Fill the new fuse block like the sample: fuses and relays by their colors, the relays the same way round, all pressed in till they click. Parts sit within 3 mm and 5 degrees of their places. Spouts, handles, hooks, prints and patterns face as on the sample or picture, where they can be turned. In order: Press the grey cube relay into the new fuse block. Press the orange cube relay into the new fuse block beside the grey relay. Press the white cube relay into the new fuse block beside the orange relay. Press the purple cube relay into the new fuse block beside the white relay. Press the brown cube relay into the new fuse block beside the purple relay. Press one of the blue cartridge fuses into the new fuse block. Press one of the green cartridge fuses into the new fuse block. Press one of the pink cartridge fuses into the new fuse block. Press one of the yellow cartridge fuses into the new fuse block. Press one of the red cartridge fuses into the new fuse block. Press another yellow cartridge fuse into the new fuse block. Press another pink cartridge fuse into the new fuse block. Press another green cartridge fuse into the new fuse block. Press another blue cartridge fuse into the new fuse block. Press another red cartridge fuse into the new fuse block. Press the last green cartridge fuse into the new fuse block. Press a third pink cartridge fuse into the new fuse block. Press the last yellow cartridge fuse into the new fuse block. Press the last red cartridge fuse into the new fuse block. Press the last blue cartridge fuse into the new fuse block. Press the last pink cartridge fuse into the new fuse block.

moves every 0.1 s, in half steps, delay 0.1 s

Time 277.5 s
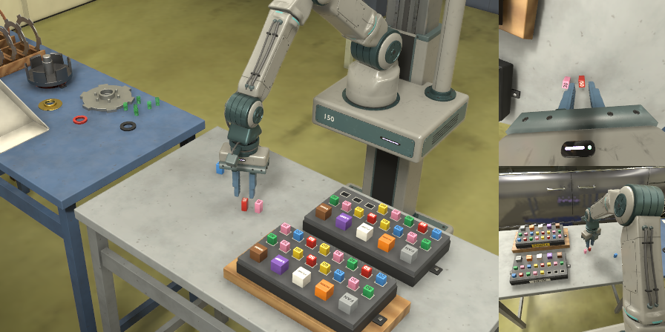C534 R497767608500600499403500524025e538656666

R502532501
R502524501
R500512500
hold
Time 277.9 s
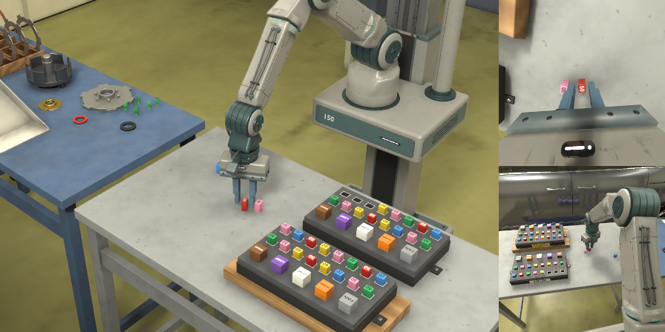C534 R498773608500600500403500524025e536659664

hold
R500498500500500500475
hold
hold
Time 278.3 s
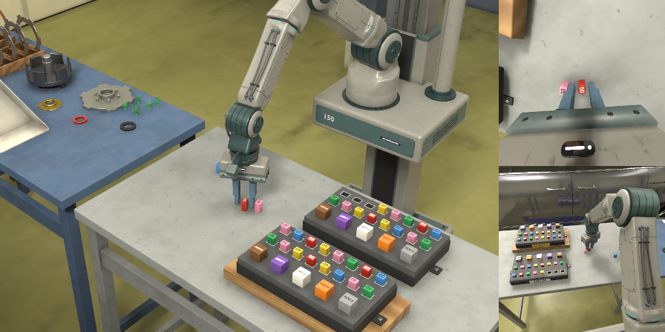C534 R497773608500600500403500524013e536659664

hold
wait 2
R500484500
R506468499
R529452496500488500500
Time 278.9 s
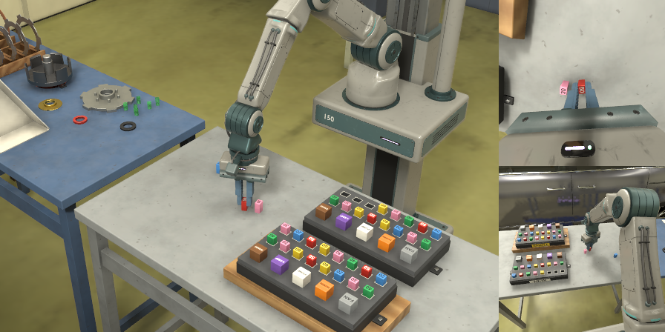C534 R498771608500600500403500524012e537657665

R559450492501474498500
R586456488502464501500
R602468485502458501500
R611476484500454500500
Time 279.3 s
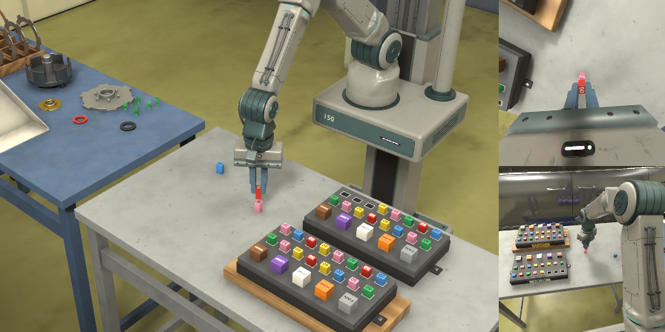C534 R511761606499600500400499504012e546649668

R611478484501452498500
R611478484501452498500
R612480482500450500500
R612480482500450500500
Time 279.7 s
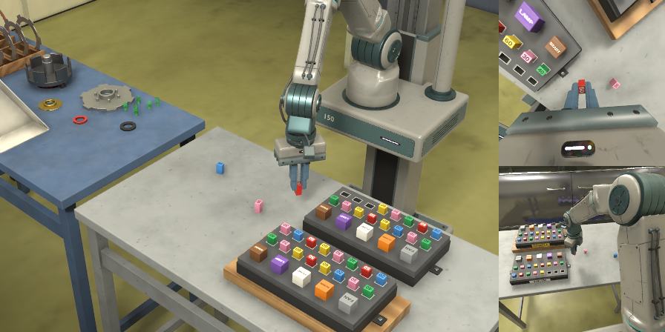C534 R535757602500600500405500469012e555643669

R611480484500452500500
R611484484501454498500
R608492484499456497500
R591510487498464499500
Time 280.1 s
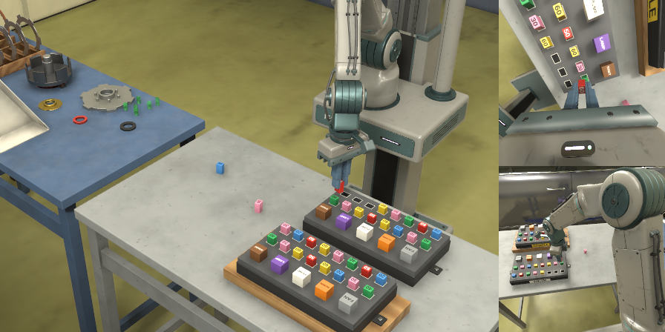C534 R559753598500600501421500438012e562641668

R568526489500474500500
R539534493500484500500
R514532497
R503522502500498500500
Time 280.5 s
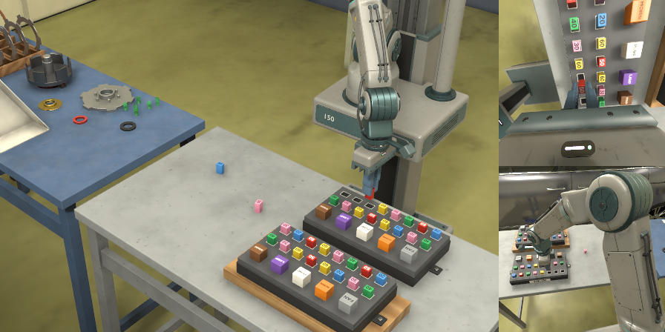C534 R571758596500600500433500425012e564643663

R500510500
R498504499
hold
hold
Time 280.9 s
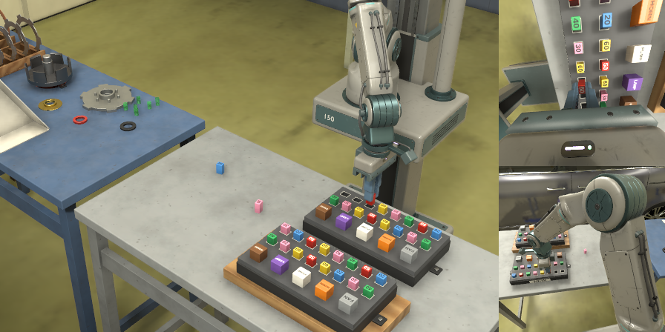C534 R571761596500600500434500425012e564644662

hold
R500504500498500499500
R500508500
R500512500
R500516500
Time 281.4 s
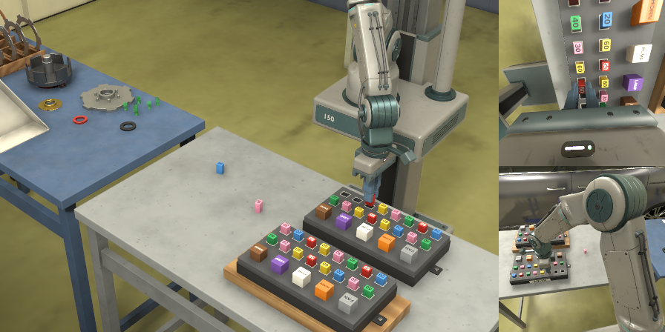C534 R571762596500600500434500425012e564645662

R500526500
R498532499
R498530499
R498530499
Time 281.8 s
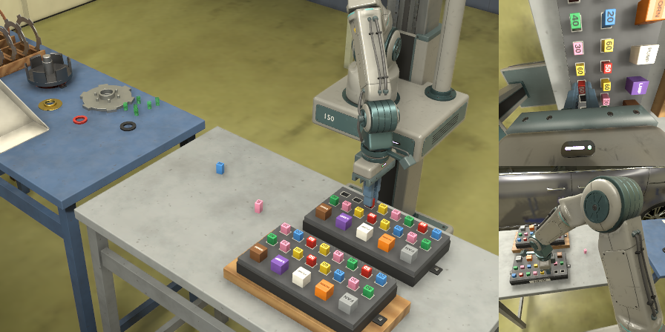C534 R571765596500600499434500425012e563646660

R498526499
hold
hold
R498518499
R498510499
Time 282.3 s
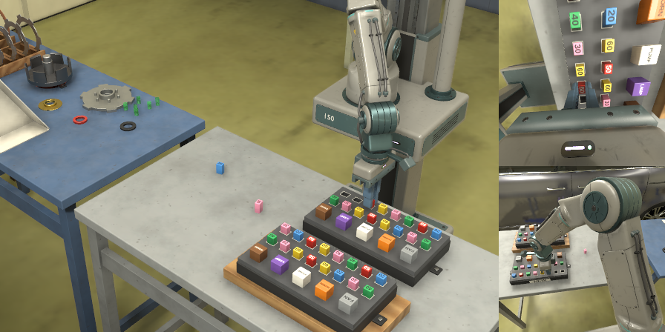C534 R571765596500600500434500425012e563646660

R498504499
R498498499
hold
hold
R498498499499502502510
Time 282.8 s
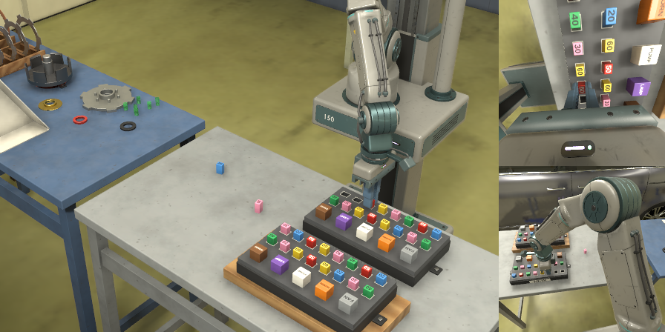C534 R571765596500600500434500425012e563646660

hold
R500498500500500500500
hold
hold
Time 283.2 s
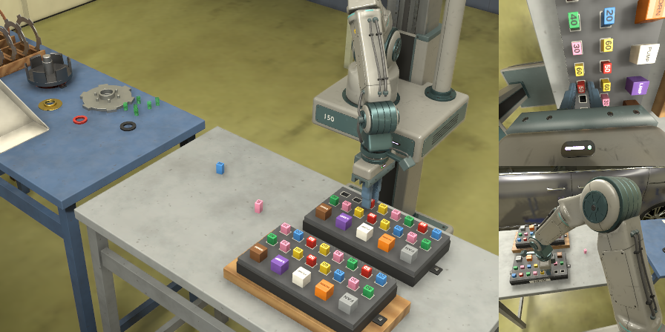C534 R571765596500600500433500425022e564646660

hold
R500484500
R495468504
R468458519500498500500
R433462537500496500507
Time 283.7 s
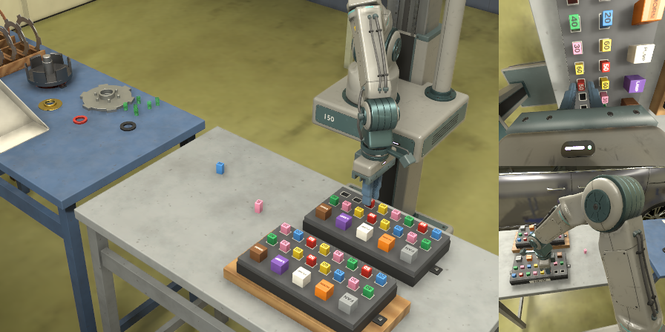C534 R570761597500600500433500425022e563643664

R406476552500494500500
R393494560500492500500
R388504564500492500500
R385506564500492500500
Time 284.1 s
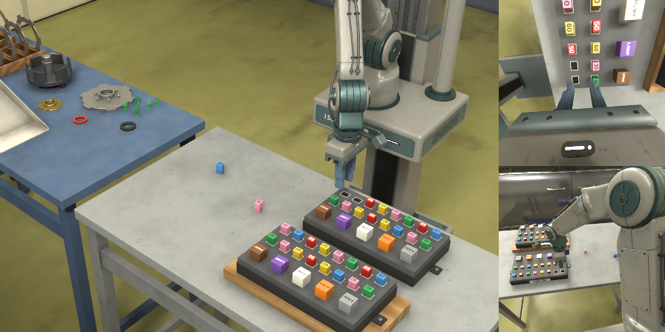C534 R550757608500600500437500422029e556639675

R385504564500490500500e451500546
R386504563502490501500e451504546
R388504564502492501500e454506541
R388504564500492500500
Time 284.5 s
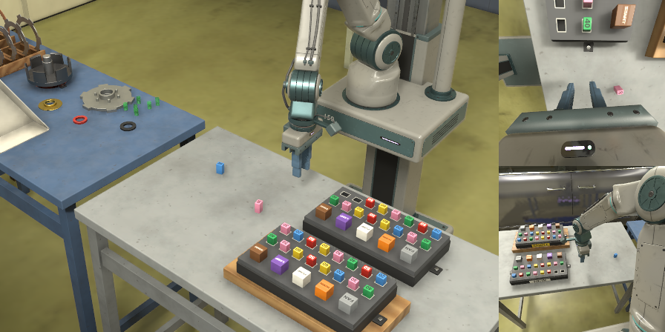C534 R526758622500600500443500418029e546640685

R386506563500490500500
R385506564500490500500
R386504563501492503500
R389506562501494503500
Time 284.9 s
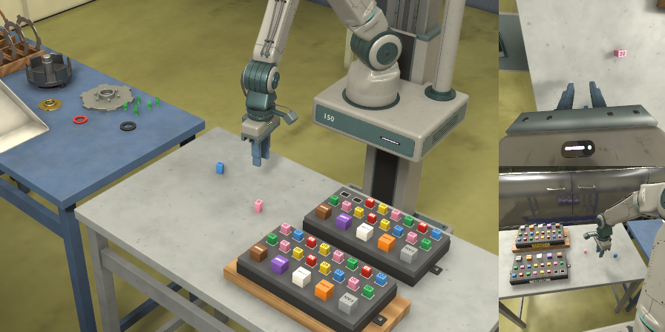C534 R502759636501600500448500414029e536643694

R405514554500494500500
R424524543500496500500
R456530525
R482532509499498502500
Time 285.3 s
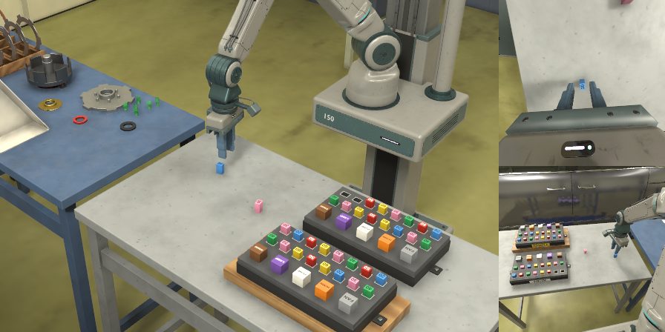C534 R483762646501600500451500413029e527649698

R496524502
R499512502
R500504500
hold
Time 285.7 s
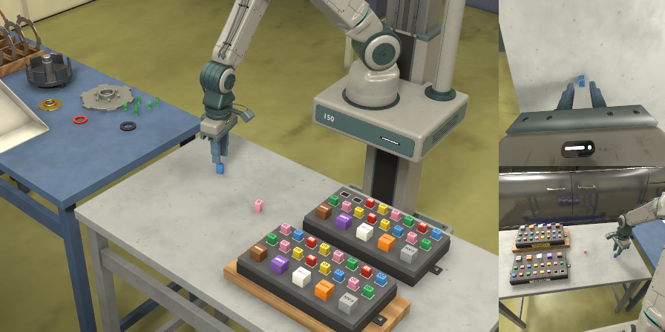C534 R482767647500600500452500412029e526650698

hold
hold
R500516500502498501500
R500530500500496500500
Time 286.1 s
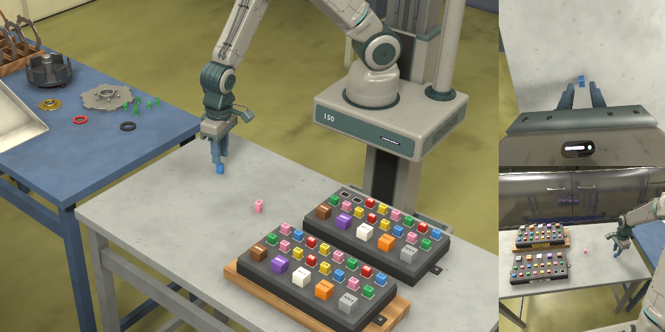C534 R482768647500600500453500412029e525651697

R500532500
R500524500
hold
R500504500
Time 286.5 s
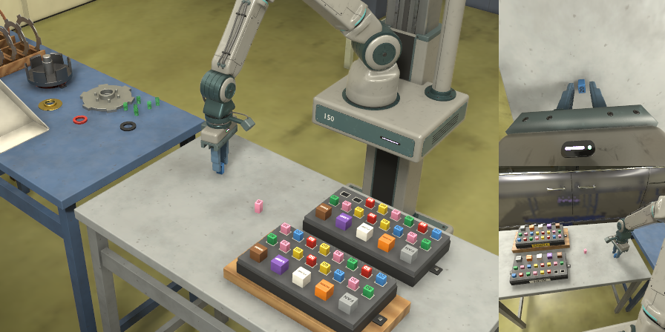C534 R482773647500600500454500411029e523653696

hold
R500500500500500500471
hold
hold
hold
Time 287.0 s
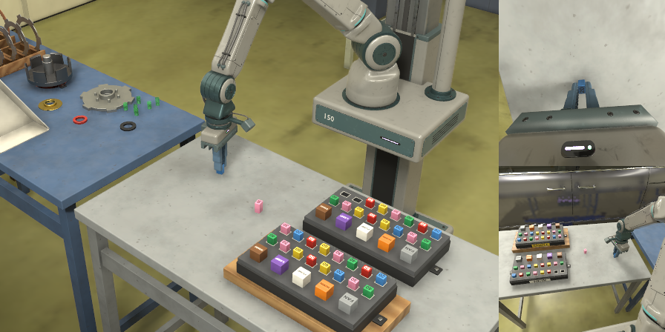C534 R482773647500600500454500411012e523653696

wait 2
R500484500
R503468499502504501500
R522456489502526501500
R545456477501550498500
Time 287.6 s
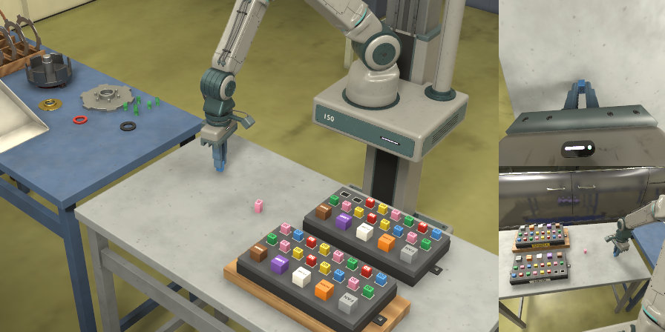C534 R482769647500600500451500413012e526650696

R562466467501568498500
R569478463500576500500
R572488462500578500500
R571490464501578498500
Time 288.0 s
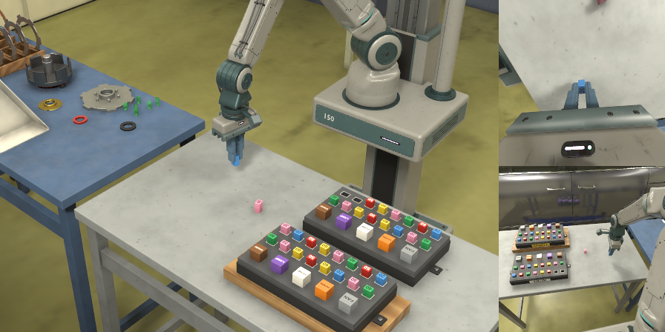C534 R498762639499600500411500454012e538643689

R567492463501578498500
R565492465500580500500
R564492467500580500500
R563492468499578497500
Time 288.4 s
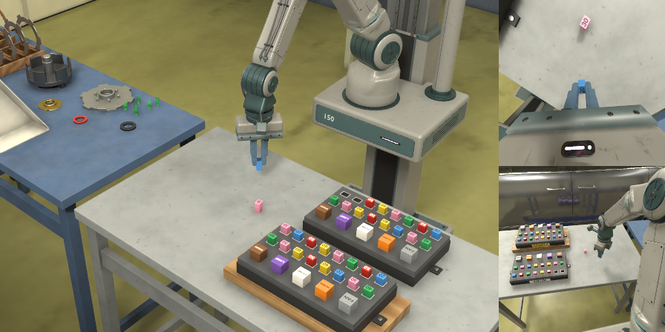C534 R510760632500600500400500503012e549640682

R562492467499578497500
R562492467500578500500
R562492467500580500500
R562492467500580500500
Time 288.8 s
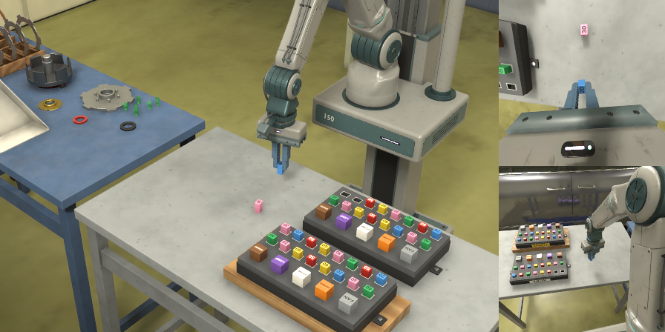C534 R523759625500600500418500557012e559637676

R562492467501578498500
R562492467501578498500
R562492467500580500500
R564490467500580500500
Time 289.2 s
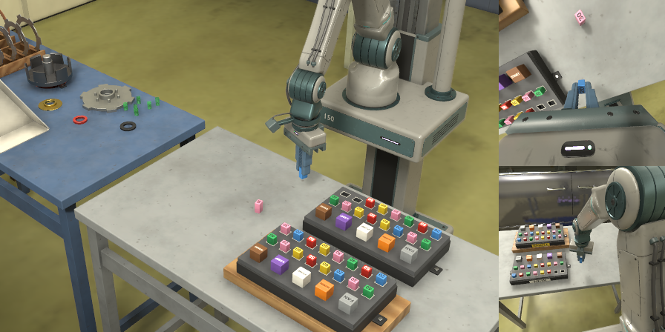C534 R538757617500600500470500596012e568637672

R567490466500578500500
R567492463500578500500
R570492461500580500500
R572494462501578498500
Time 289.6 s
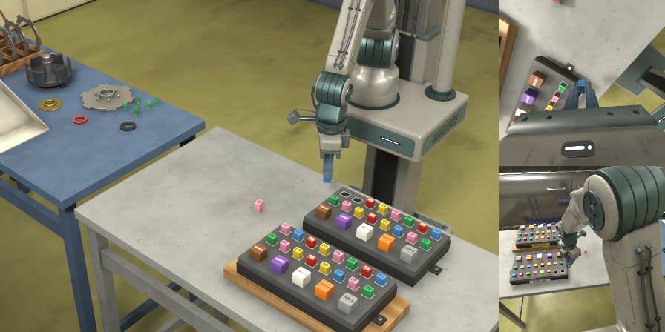C534 R551755610500600500521500598012e579637668

R565502465500568500500
R554512471500556500500
R535524481500536500500
R516530491500518500500
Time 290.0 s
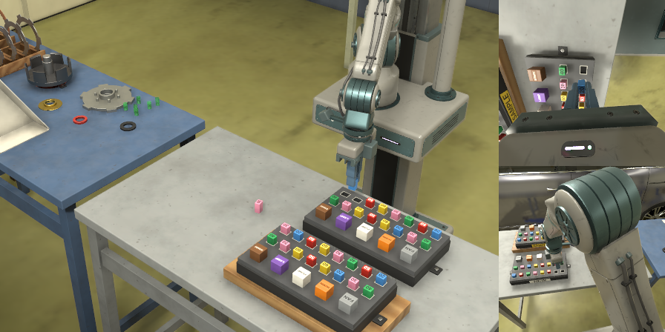C534 R564756603500600500562500578012e587639664

R504522498498508499500
R500512500
R499504502500500500500
hold
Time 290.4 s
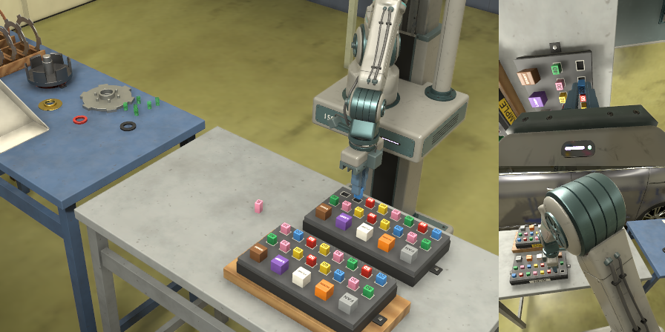C534 R565760602500600500566500575012e587640662

R500498500
hold
hold
hold
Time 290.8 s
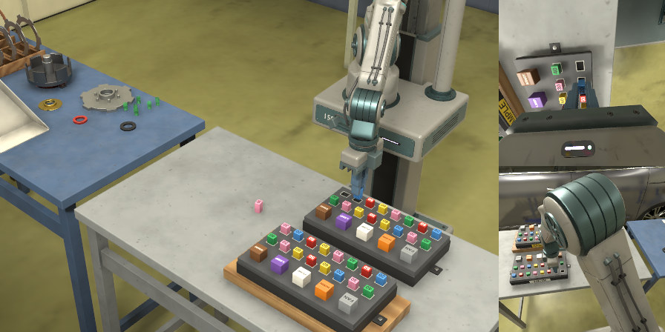C534 R565760602500600500566500575012e587640662

R500504500
R500506500
R500512500
R499516502
R499524502
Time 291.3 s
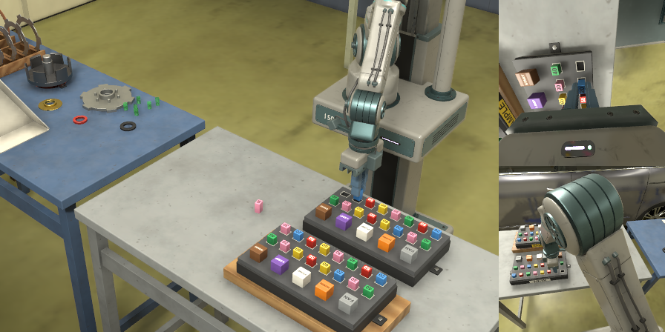C534 R565762602500600500566500575012e586641660

R500530500
R500530500
R500528500
hold
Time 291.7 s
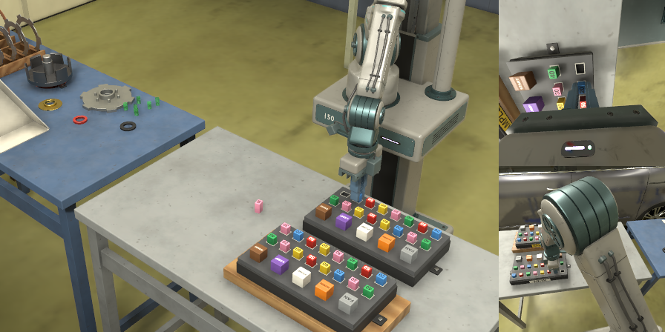C534 R565765602500600500566500575012e586642658

R500524500
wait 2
R500516500
R500508500
R500502500
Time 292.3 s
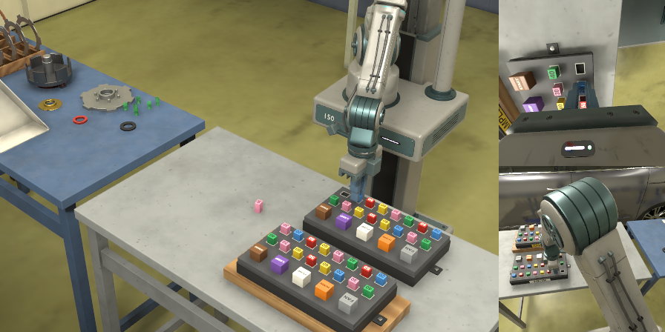C534 R565765602500600500566500575012e586642659

R500498500
hold
hold
R500498500500500500510
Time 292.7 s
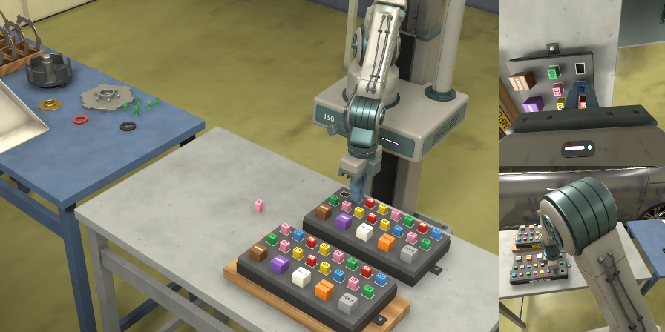C534 R565765602500600500566500575012e586642659

hold
R500498500
hold
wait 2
R500484500
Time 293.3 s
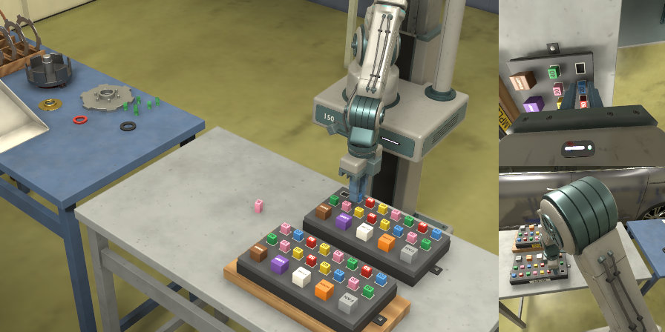C534 R565765602500600500566500575022e586642659

R494468501500496500500
R472458502500476500500
R442462504500454500507
R423478503500438500500
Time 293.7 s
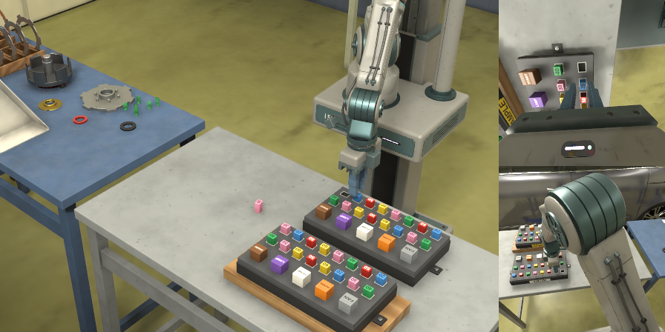C534 R561758602500600500557500582024e583639663

R416496505500430500500
R416506505500426500500
R419506505500426500500
R422504504500426500500
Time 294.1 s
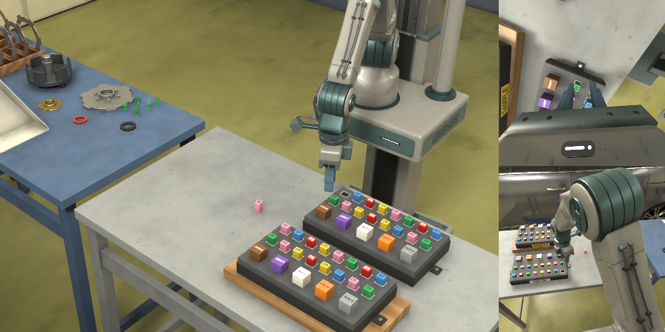C534 R543757604500600500509500600029e571641663

R422504504500426500500
R420504503497428501500
R419506505497428501500
R417508504500426500500
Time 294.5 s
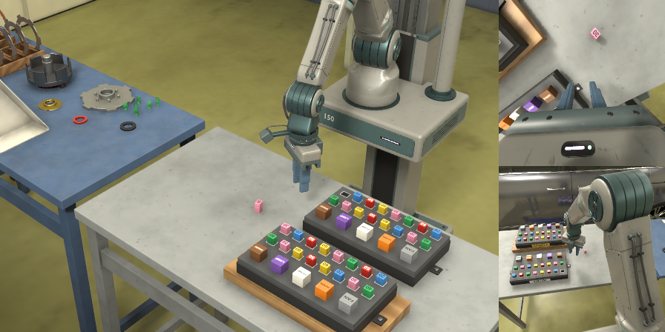C534 R524758605500600500451500587029e559644665

R417510504500428500500e433528510
R424516504500438500500e436528509
R436524505500450500500e447528503
R463530501499466502500
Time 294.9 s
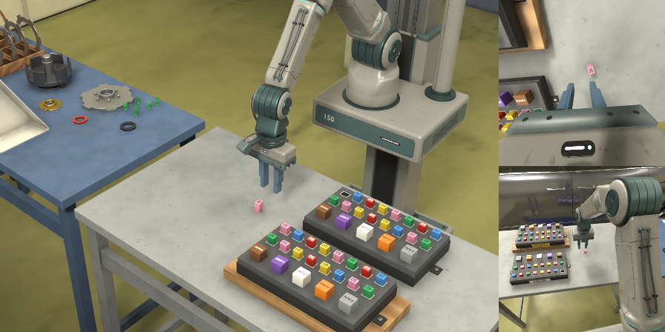C534 R510761606500600500419500559029e545651666

R483532500499484502500
R497522501
R499512502
R500504500500500500500
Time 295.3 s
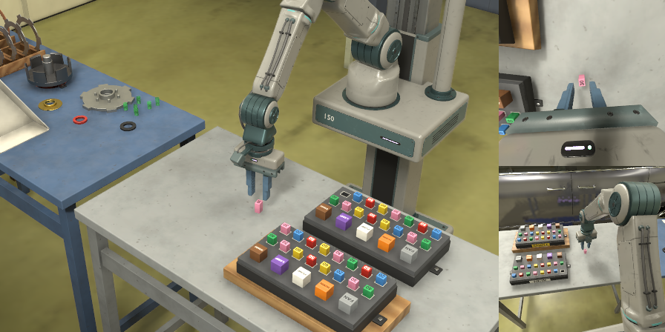C534 R506766606500600500413500550029e543653664

hold
hold
hold
R500514500
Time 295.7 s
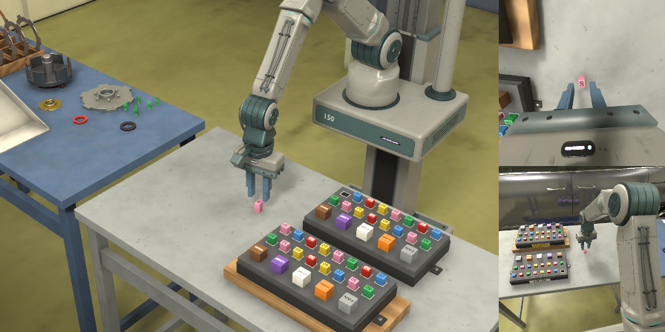C534 R506767606500600500413500550029e543653664

R500528500500498500500
R500532500
R500524500
R500512500
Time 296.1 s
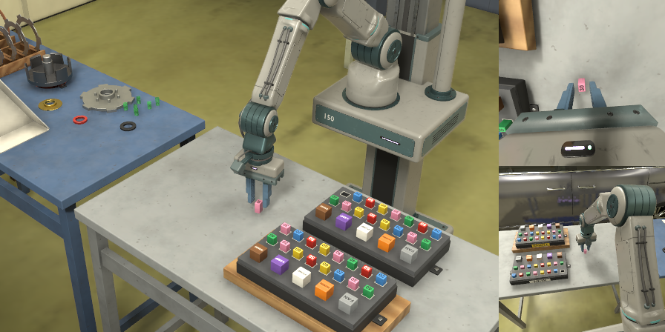C534 R506773606500600500413500549029e541656662

hold
hold
R500500500500500500471
hold
hold
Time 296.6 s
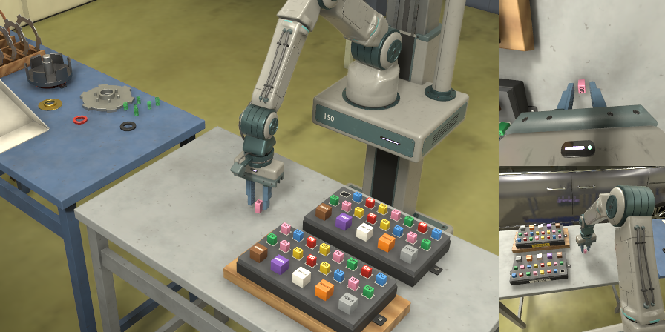C534 R506773606500600500413500549013e541656662

hold
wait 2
R500484500
R504468501500504500500
R523454501500526500500
